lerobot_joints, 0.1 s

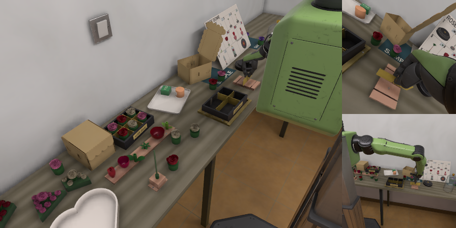R joints -53 89 81 7 91, 350 -578 57, 0 -1 -100, 100 -6 0, 0, tips 15 40 124, 24 52 126, 7 53 125, -10 40 60. Torso joints 758. Base. Camera 14 542 723, 46 -62 -63, -82 -57 -4
{"j1.pos": -52.9, "j2.pos": 88.6, "j3.pos": 80.5, "j4.pos": 7.1, "j5.pos": 90.9, "grip.pos": 0, "thumb_x.pos": 15.1, "thumb_y.pos": 39.6, "thumb_z.pos": 124.0, "index_x.pos": 24.0, "index_y.pos": 51.5, "index_z.pos": 125.8, "middle_x.pos": 6.5, "middle_y.pos": 52.6, "middle_z.pos": 124.9, "ring_x.pos": -10.2, "ring_y.pos": 40.5, "ring_z.pos": 59.6, "t1.pos": 758.4, "forward.pos": 0.0, "left.pos": 0.0, "turn_left.pos": 0.0}

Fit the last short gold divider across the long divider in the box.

{"j1.pos": -52.9, "j2.pos": 88.5, "j3.pos": 80.6, "j4.pos": 7.0, "j5.pos": 90.8, "grip.pos": 0, "thumb_x.pos": 16.3, "thumb_y.pos": 50.8, "thumb_z.pos": 120.2, "index_x.pos": 22.1, "index_y.pos": 44.8, "index_z.pos": 122.9, "middle_x.pos": 6.0, "middle_y.pos": 47.5, "middle_z.pos": 122.5, "ring_x.pos": -10.2, "ring_y.pos": 41.4, "ring_z.pos": 57.5, "t1.pos": 763.6, "forward.pos": 0.0, "left.pos": 0.0, "turn_left.pos": 0.0}
